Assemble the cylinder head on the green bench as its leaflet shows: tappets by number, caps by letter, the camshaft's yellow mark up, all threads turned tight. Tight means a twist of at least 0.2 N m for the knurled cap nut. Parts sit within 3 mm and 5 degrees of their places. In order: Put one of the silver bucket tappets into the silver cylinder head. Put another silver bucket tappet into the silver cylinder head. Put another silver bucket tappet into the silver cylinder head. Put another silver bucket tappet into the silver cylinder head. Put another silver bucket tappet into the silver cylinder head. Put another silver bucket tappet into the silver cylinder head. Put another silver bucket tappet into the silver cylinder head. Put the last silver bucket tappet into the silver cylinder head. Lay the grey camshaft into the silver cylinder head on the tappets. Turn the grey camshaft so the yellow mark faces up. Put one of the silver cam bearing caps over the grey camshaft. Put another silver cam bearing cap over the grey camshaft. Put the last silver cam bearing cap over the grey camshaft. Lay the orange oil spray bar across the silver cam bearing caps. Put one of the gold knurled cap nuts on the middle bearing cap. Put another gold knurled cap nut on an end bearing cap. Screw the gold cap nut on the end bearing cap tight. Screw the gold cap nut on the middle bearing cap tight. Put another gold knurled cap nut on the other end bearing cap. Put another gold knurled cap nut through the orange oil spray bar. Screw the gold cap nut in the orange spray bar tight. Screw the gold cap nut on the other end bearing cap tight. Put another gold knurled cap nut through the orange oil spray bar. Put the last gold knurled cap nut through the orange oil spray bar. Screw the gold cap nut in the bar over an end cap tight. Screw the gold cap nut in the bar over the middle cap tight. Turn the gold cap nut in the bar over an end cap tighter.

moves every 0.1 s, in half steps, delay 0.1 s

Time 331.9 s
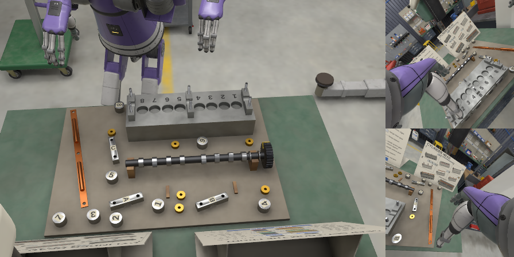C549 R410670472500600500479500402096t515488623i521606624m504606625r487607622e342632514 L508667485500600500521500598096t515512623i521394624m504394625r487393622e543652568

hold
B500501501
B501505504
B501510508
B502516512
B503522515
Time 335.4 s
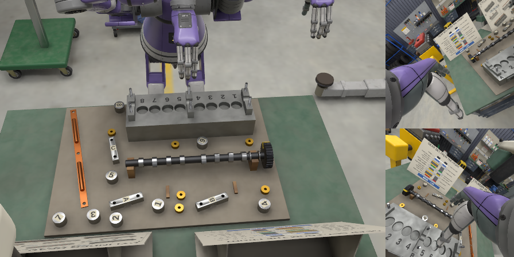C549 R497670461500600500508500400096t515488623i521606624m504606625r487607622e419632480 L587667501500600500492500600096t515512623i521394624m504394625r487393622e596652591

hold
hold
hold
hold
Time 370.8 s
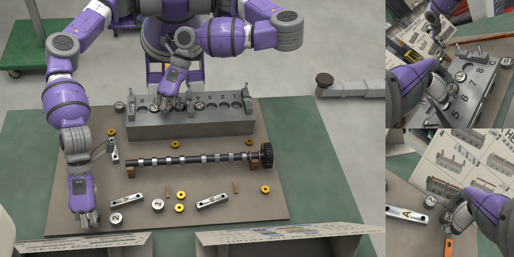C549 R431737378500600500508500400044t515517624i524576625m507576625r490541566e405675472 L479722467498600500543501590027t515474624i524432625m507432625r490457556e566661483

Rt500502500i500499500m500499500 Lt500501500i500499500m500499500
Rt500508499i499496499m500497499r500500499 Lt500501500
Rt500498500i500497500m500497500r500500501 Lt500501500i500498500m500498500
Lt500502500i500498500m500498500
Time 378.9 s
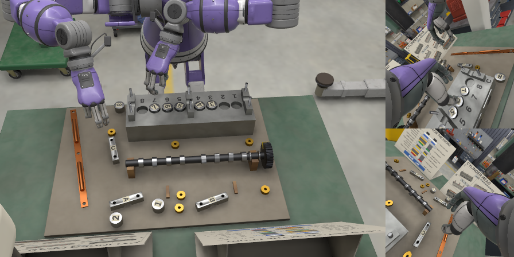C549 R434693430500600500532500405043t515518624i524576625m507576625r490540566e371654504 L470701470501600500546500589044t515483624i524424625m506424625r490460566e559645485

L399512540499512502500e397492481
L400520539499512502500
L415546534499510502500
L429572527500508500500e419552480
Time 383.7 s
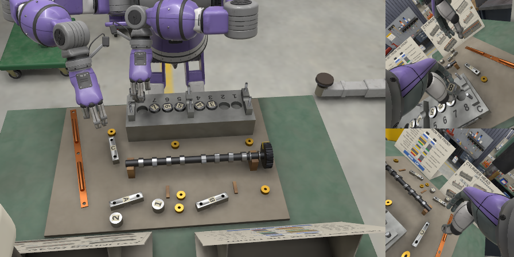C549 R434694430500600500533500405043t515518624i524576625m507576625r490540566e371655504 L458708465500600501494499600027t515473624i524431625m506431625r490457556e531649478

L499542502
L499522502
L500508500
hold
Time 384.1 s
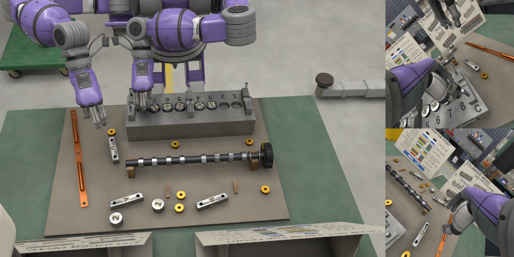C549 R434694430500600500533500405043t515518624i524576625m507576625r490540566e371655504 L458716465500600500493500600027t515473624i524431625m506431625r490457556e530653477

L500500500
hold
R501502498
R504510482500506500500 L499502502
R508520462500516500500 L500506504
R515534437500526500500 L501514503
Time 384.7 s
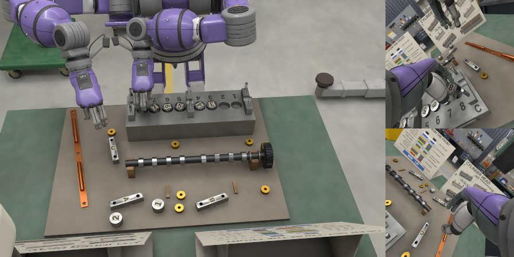C549 R434694429500600500531500405043t515518624i524576625m507576625r490540566e372655503 L458716466500600500493500600027t515473624i524431625m506431625r490457556e530653477

R519544417499534502500 L502520501
R522548407499538502500e563492432 L500524500
R523550403498540499500e573496429 L500524500t502484495i498508498m500507497
R521550404498538499500 L500514500t501495499i499503500m500503500
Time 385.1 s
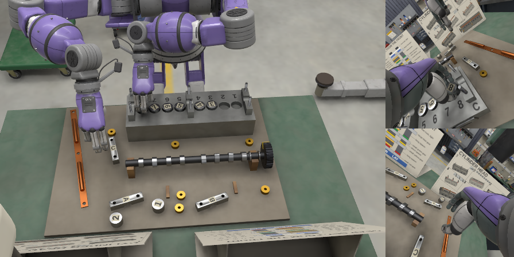C549 R438702413500600501510501400044t515517624i524576625m507576625r490540566e382653491 L458720466500600500493500600027t515473624i524431625m506431625r490457556e529655476

R520550406497538501500 Lt500501500i500499500m500499500
R522548407497538501500 L500500500t500501500i501499500m500499500
R522550407497538501500 Lt500501500i500498500m500498500
R520550410497538501500e611538447 Lt500502500i500498500m500498500
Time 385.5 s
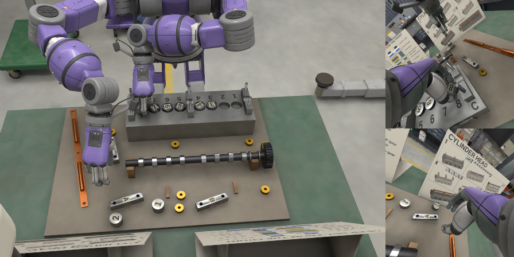C549 R443713394500600501482501402044t515517624i524576625m507576625r490540566e400657477 L458722466500600500493500600031t515475624i524429625m506430625r490457556e529656476

R519548417497534501500e622546451 Lt500503500i500497500m500497500
R514548438497526501500e600550468 L500486500i500499500m500498500
R508550466497514501500e560544483 L500466500t500503500r500502504
R499500502500500500500 L499500502r500503506
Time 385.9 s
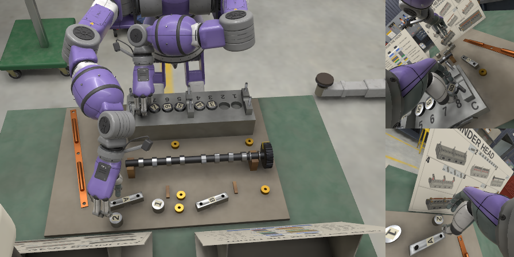C549 R447723377500600501460501408044t515517624i524576625m507576625r490540566e423666467 L459721466500600501493499600036t515478624i524427625m506427625r490457556e529656476

L499520502r500503507
Li500499500r500501506
Lt500501500
R501500498 Lr500499503
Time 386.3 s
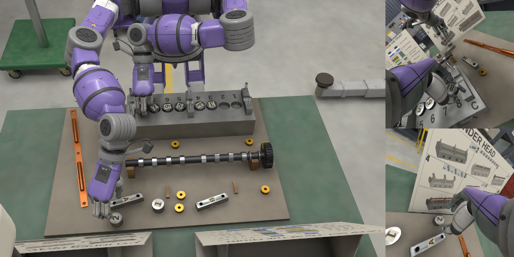C549 R446723378500600501460501408044t515517624i524576625m507576625r490540566e423666467 L458721466500600500493500600038t515479624i524427625m506427625r490461563e529657476

hold
R499504497
R501514494498502499500
R502522490497504501500
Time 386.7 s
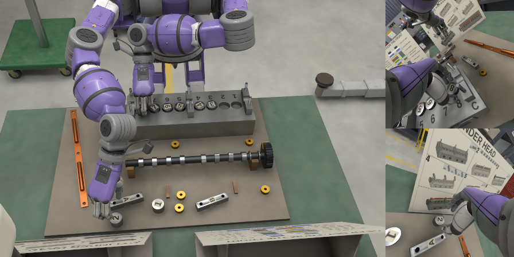C549 R446723377500600501460501408044t515517624i524576625m507576625r490540566e423666467 L458721466500600500493500600039t515480624i524426625m506427625r490460566e529656476

R502524490497504501500
R503516493
R501508498500502500500
hold
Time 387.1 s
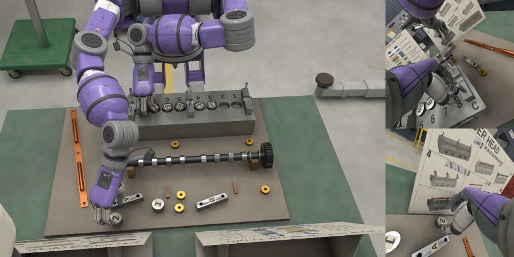C549 R447728375500600500458500409044t515517624i524576625m507576625r490540566e426670467 L458721466500600500493500600039t515480624i524426625m506427625r490460566e529656476

R500500500
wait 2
Lt500501500m500499500
L509496500t500504500i500497500m500496500
L518490499
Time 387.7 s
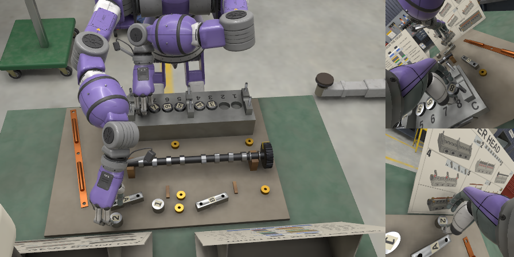C549 R447728375500600500457500410044t515517624i524576625m507576625r490540566e426670467 L458721466500600500493500600039t515481624i524426625m506426625r490460566e529656476

L529482500498502499500
L537474501498506499500t500501500i500499500
L548458501501510498500
L556442503501514498500e577462519
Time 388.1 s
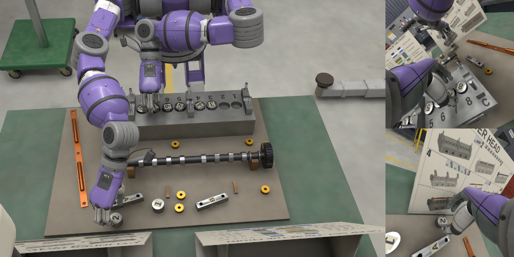C549 R447728375500600500457500410044t515517624i524576625m507576625r490540566e426670467 L465717466500600499496501600046t515484624i524423625m506423625r490460566e535654477

L560430503500518500500
L559426504500522500500
L561430505503524499500
L566438503501524498500
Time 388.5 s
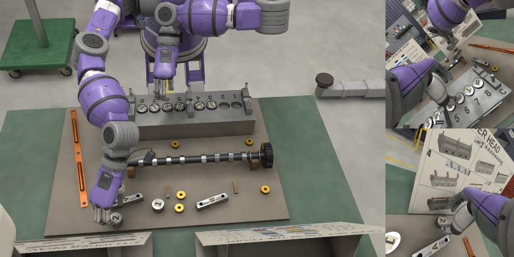C549 R447728375500600500457500410044t515517624i524576625m507576625r490540566e426670467 L477702467500600499510501600046t515484624i524423625m506423625r490460566e552648482

L577448504500522500500
L583460506500520500500e602506556
L587472506502518501500e601514564
L587480506501514498500
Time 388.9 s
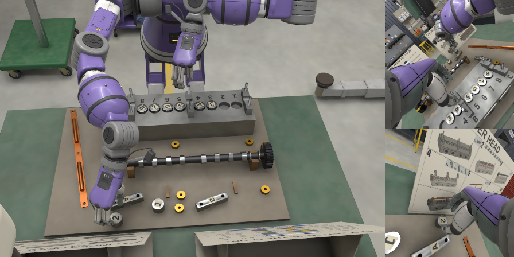C549 R447728375500600500457500410044t515517624i524576625m507576625r490540566e426670467 L493692468500600499525501597046t515484624i524423625m506423625r490460566e573647492

L573488504501510498500
L549490502500506500500
L526496501
hold
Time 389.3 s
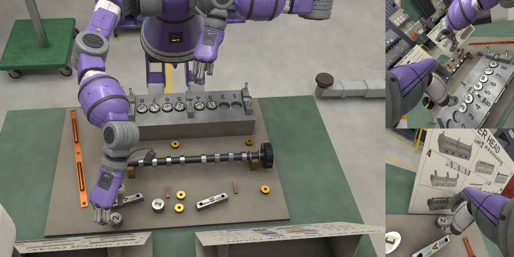C549 R447728375500600500457500410044t515517624i524576625m507576625r490540566e426670467 L506690469500600499532501595046t515484624i524423625m506423625r490460566e588651503

L500500500
hold
R500502500 L503500499
R500512500 L516500488
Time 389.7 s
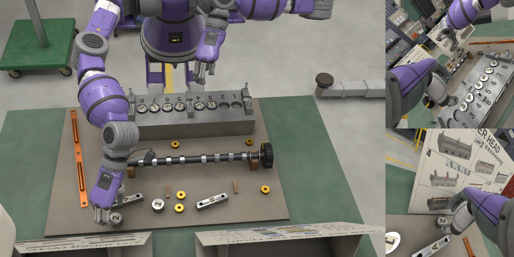C549 R447728375500600500457500410044t515517624i524576625m507576625r490540566e426670467 L507690469500600500532500595046t515484624i524423625m506423625r490460566e589652504

R497524501 L535502476500498500500
R497532501 L557506460500494500500
R497534501 L576508448500492500500
R500530500 L584508443500492500500
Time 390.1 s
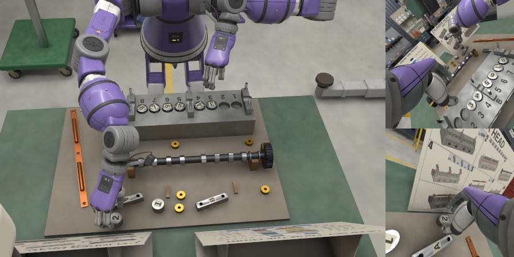C549 R446733376500600500457500410044t515517624i524576625m507576625r490540566e426672467 L515690463500600500529500596046t515484624i524423625m506423625r490460566e593655508

R500524500t500503500i500498500m500497500 L590506439500492500500e532522542
R500514500t500508500i500492500m500492500 L588508439500492500500
Rt500501500i500498500m500498500 L588506439500490500500
Rt501506500i499498500m500497499r500500499 L585508441501490498500
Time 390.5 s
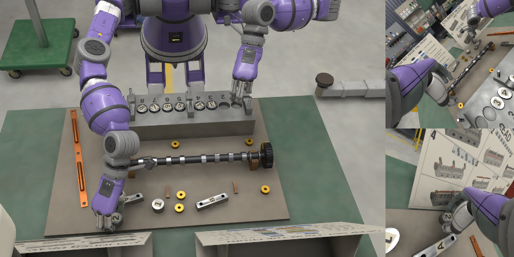C549 R446737376500600500457500410034t515522624i524572625m507571625r490540566e427675466 L534692451500600500524500597046t515484624i524423625m506423625r490460566e600660516

Rt501513497i499496499m499495498r500500497 L583506445498492499500
Rt502522495i499490498m499490497 L565506457498494499500
Rt502520495i499490498m499491497r500500497 L550504467498494499500
Ri499489498m500490497r500500497 L523502482
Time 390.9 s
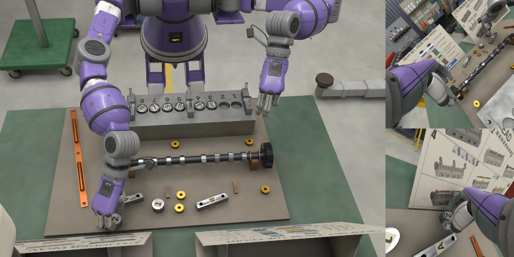C549 R446737376500600500457500410028t516527623i524571625m506570624r490540563e427675466 L549693441500600500518500598046t515484624i524423625m506423625r490460566e602664519

R500496500t501518495i499488498
R502482501m500490497r500500497
R507464505t501519494
R522452525500496500500r500501497
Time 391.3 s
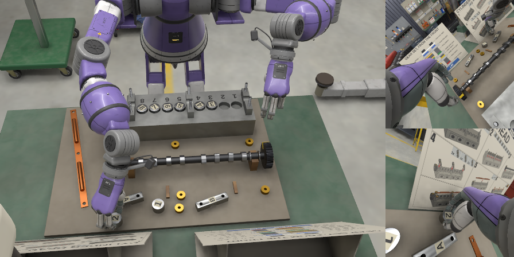C549 R447735376500600500457500410027t515527624i524570625m506569624r490540560e427674466 L551693439500600500517500598046t515484624i524423625m506423625r490460566e602664520

R541452551500492500500e456444511
R556458571500488500500e458444512 Le497494503
R565466579500488500500i498489497r500501499e468448514
R569468581501488498500
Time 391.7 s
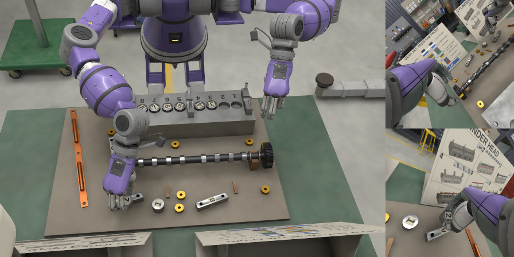C549 R456726387500600499463499407027t515527624i524570625m506569624r490541557e419664468 L551693439500600500517500598046t515484624i524423625m506423625r490460566e602664520

R568474583503488499500
R568472583503486499500r500501499
R569472581502486501500
R568476583502486501500e511470505
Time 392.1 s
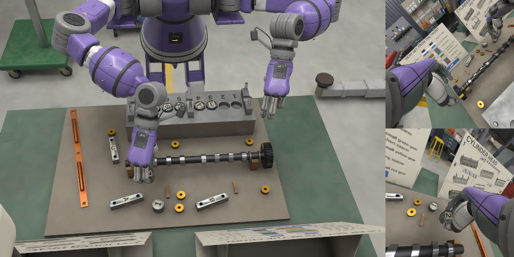C549 R470720404500600499472499404027t515527624i524570625m506569624r490542556e416656471 L551693439500600500517500598046t515484624i524423625m506423625r490460566e602663520

R572480584503488499500e517466505
R572482584503488499500
R572486584502486501500
R572488584502486501500
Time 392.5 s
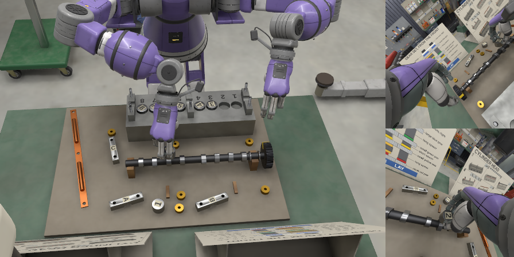C549 R484716421500600499481500402027t515527624i524570625m506569624r490543556e418650472 L551693439500600500517500598046t515484624i524423625m506423625r490460566e602663520

R572488584500486500500e539480500
R571488582500486500500e543478502
R570488584502486501500e549480502
R572486584503486499500e554484502
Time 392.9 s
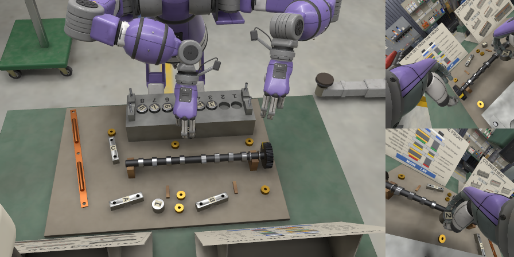C549 R498713438500600499491499400027t515527624i524570625m506569624r490543556e426646472 L551694439500600500517500598046t515484624i524423625m506423625r490460566e602663520

R570486584501488498500e557480505
R570486584500488500500
R571488586502486501500
R570488584502486501500
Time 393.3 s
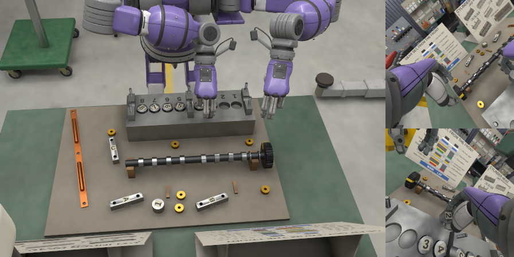C549 R513711456500600499500499400027t515527624i524570625m506569624r490543556e438642473 L551693439500600500517500598046t515484624i524423625m506423625r490460566e602663520

R566496578500486500500
R548516554e552528497
R526536531501496498500e531556483
R509536510503498499500e511556481
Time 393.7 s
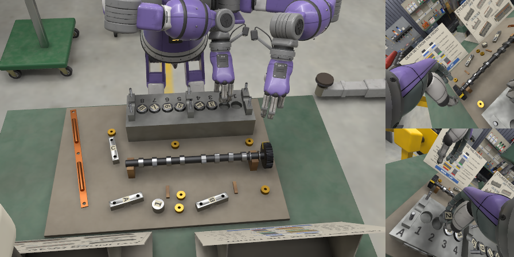C549 R525712470500600499507499400027t515527624i524570625m506569624r490543556e452643474 L551693439500600500517500598046t515484624i524423625m506423625r490460566e602663520

R502522501e501536487
R500510500
hold
hold
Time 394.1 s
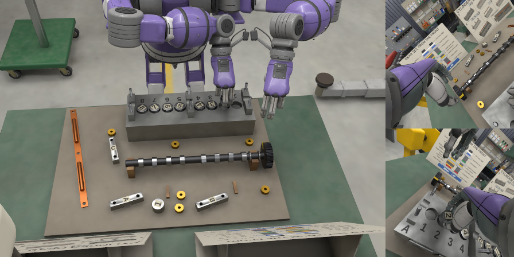C549 R525716471500600500508500400027t515527624i524570625m506569624r490543556e453651472 L551693439500600500517500598046t515484624i524423625m506423625r490460566e602664520

hold
R497502501
R496506505e498516495
R498514504e498530490
R499520502e502534490
R500524500e505534493
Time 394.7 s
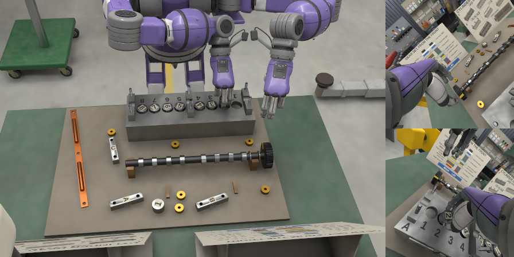C549 R525717472500600500508500400027t515527624i524570625m506569624r490543556e453654471 L551693439500600500517500598046t515484624i524423625m506423625r490460566e602663520

R500522500t502515496i498491498m501493498e501530494
R499516502t500505499i499497499m500498499
R500502500t500499500i500501500m500501500
Rt500499500
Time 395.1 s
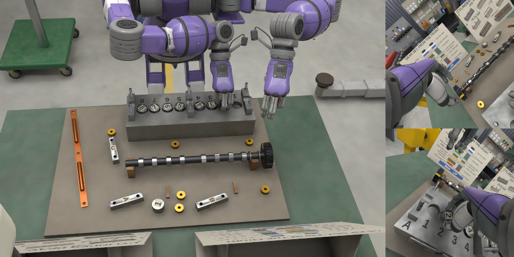C549 R525721471500600500508500400028t515526624i523570625m506569625r490543556e453660469 L551693439500600499517501598046t515484624i524423625m506423625r490460566e602663520

Rt500498500i500502500m500501500
Rt500498500i500502500m500502500
Rt500498500i500503500m500503500
Rt500497500i500501500r500500501
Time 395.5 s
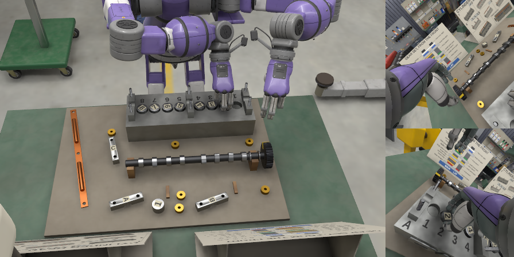C549 R525722472500600500508500400032t515524624i524572625m506571625r490543556e453660469 L551693439500600500517500598046t515484624i524423625m506423625r490460566e602663520

R500498500t500496500i500501500m500502500r500499505
R500482500t500495500i500502500m500503500e496504498
R497466492r500499505e492500499
R480466465r500499505e463490495
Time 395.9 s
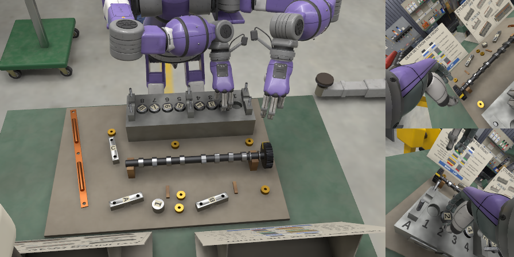C549 R525720472500600500508500400039t515520624i524574625m506574625r490542560e453660469 L551693439500600500517500598046t515484624i524423625m506423625r490460566e602663520

R460478436i500501500r500499505
R449492418
R446504410
R447508408e431526493
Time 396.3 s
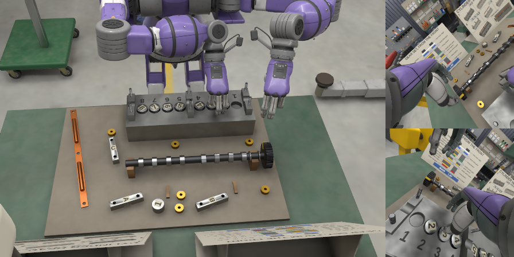C549 R518715461500600500508500400043t515518624i524576625m506576625r490541565e443659468 L551693439500600500517500598046t515484624i524423625m506423625r490460566e602663520

R447510408e434524497
R445510408e443516501
R444508409
R445510412
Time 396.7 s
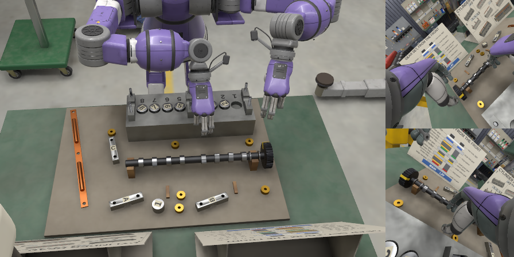C549 R507717441500600501508501400043t515518624i524576625m506576625r490541566e429663467 L551693439500600500517500598046t515484624i524423625m506423625r490460566e602664520

R446512410
R445508408
R447508408e476504505
R446510410e481504504
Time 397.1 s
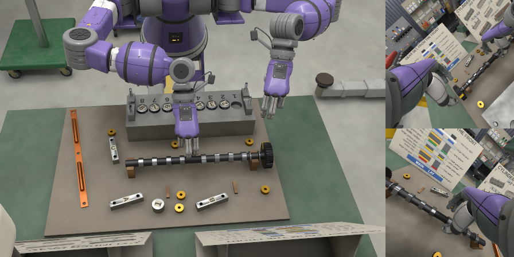C549 R496719422500600501509501400043t515518624i524576625m506576625r490541566e421667468 L551693439500600500517500598046t515484624i524423625m506423625r490460566e602663520

R448508411
R446510410
R448508411
R446512410497500501500
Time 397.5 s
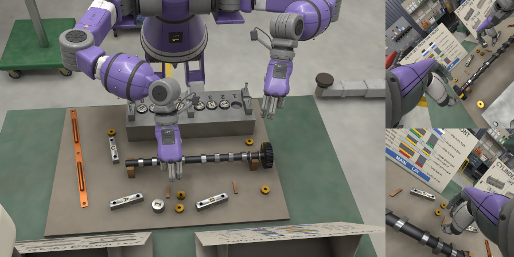C549 R485721404500600501509501400043t515518624i524576625m506576625r490541566e418669468 L551693439500600500517500598046t515484624i524423625m506423625r490460566e602663520

R451518417
R468528444
R487536475
R497526492
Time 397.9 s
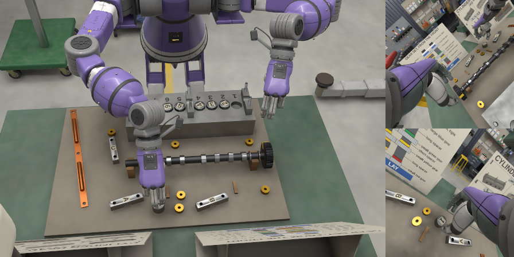C549 R475725387500600500509500400043t515518624i524576625m506576625r490541566e422673467 L551693439500600500517500598046t515484624i524423625m506423625r490460566e602663520

hold
hold
hold
R502512501
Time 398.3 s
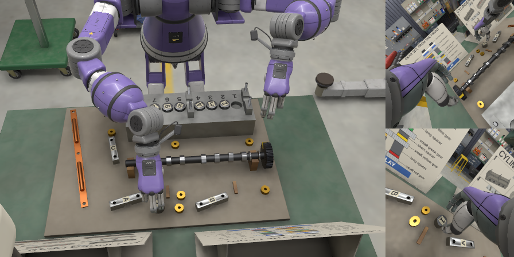C549 R475728386500600500509500400043t515518624i524576625m506576625r490541566e422675467 L551693439500600500517500598046t515484624i524423625m506423625r490460566e602663520

R502524501
R502534501e503510499
R500534500501500498500
R500530500
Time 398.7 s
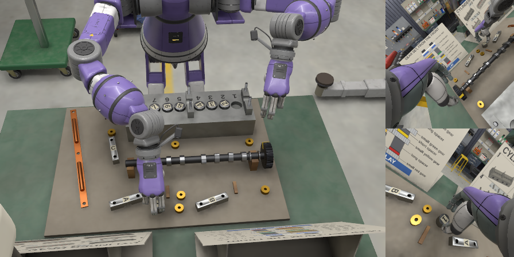C549 R475732387500600500508500400043t515518624i524576625m506576625r490541566e422677467 L551693439500600500517500598046t515484624i524423625m506423625r490460566e602663520

R500522500
R500514500
R500506500
hold
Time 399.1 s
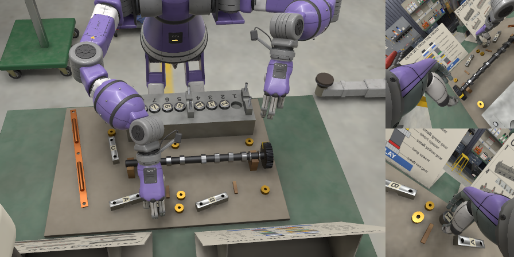C549 R475737387500600500509500400043t515518624i524576625m506576625r490541566e423679467 L551693439500600500517500598046t515484624i524423625m506423625r490460566e602663520

Rt500502501i500497500m500498501
Rt500508501i500491500m500492501
Rt500502500i500499500m501500500
Rt501510498i499495499m500495498r500500499
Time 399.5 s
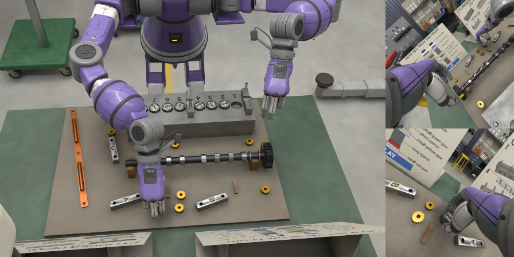C549 R475737387500600500509500400034t515522625i524571626m506571626r490541566e423679467 L551693439500600500517500598046t515484624i524423625m506423625r490460566e602663520

Rt500501500i500496500m500495500r500499500
Rt500499500m500496500
Rt500502500i500499500m500501500
Rt501514497i499498499m500498498r500501498
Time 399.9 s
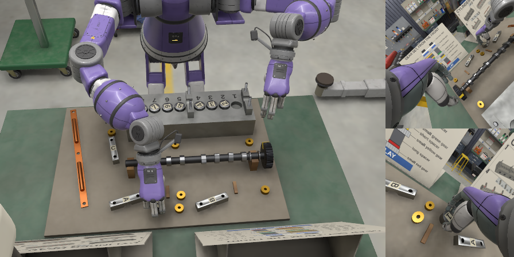C549 R475737386500600500508500400031t515522624i524568626m506569625r490540566e423679467 L551693439500600500517500598046t515484624i524423625m506423625r490460566e602663520

Rt502522494i499494498m500493497r500500497
Rt502521494i499491498m500491497r500500497
R500498500t502521494i499488497m500488497r500500497
R500482500t502520494r500500497
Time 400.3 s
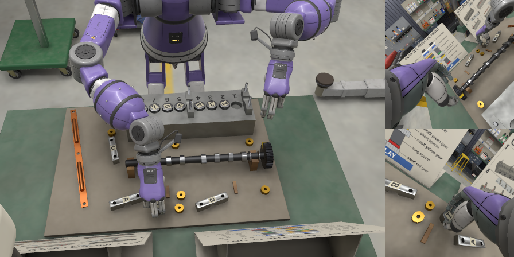C549 R475737387500600500508500400027t515527624i524570625m506570625r490540563e423679467 L551693439500600500517500598046t515484624i524423625m506423625r490460566e602663520

R505464504r500500497
R519448526r500500497
R535444549
R547448567r500501498e488462503
